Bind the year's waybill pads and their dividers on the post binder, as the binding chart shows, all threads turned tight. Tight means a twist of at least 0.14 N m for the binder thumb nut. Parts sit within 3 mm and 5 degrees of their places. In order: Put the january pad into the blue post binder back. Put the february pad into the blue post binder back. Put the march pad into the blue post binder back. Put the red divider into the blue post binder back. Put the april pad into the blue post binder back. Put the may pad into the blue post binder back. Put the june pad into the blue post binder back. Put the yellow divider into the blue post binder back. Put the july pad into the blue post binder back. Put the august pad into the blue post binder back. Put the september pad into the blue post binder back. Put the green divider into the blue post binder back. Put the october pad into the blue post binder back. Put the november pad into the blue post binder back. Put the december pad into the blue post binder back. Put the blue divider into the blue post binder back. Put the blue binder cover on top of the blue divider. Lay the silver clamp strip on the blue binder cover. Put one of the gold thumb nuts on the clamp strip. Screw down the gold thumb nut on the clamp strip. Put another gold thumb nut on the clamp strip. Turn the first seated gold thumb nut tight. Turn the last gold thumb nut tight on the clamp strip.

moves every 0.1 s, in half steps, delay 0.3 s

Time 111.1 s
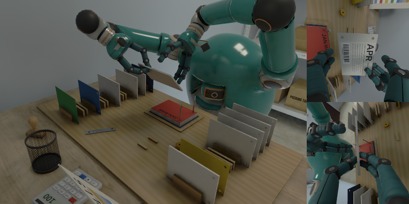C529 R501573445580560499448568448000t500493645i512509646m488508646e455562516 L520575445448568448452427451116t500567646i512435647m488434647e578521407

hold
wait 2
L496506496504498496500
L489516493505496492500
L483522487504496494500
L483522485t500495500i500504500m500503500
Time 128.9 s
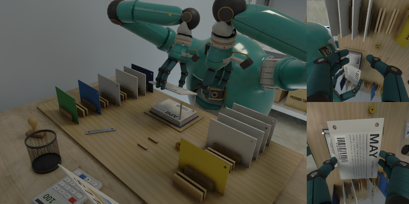C529 R522593453483597481431474432099t500441646i512557647m488558647e468539504 L551576410503597524434520428051t500534646i512466647m488467647e616547377

R495514520515500485500 L498500500i500485499m500483499
R497506510508500493500 Lt500509499i500493499
hold
R502500500502500500500 Li500499500
Lt500501500
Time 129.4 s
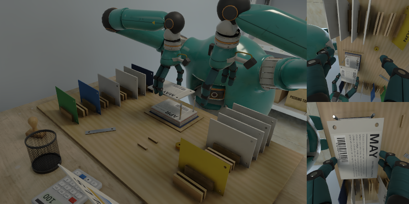C529 R520598460499600498429498429099t500441646i512558647m488558647e463546508 L551576410503597522434519427113t500566646i512435647m488435647e616546377

hold
hold
hold
R515502487
R528504474
R521506481
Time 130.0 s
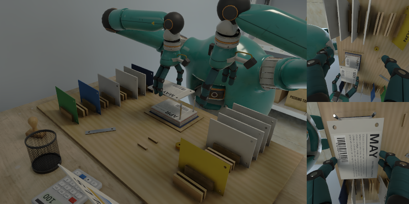C529 R521598460499600499429499429099t500441646i512558647m488558647e463546507 L551576410504597522434519427116t500567645i512434647m488434646e616546377

R508506493
R500508500
R498508500
hold
R500502500
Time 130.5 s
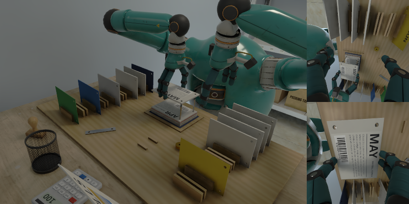C529 R525600456499600499429499429099t500441646i512558647m488558647e466546501 L551576410504597522434519427116t500567645i512434647m488434646e616546377

R500502500
hold
R500502500
R502502500
R502502500
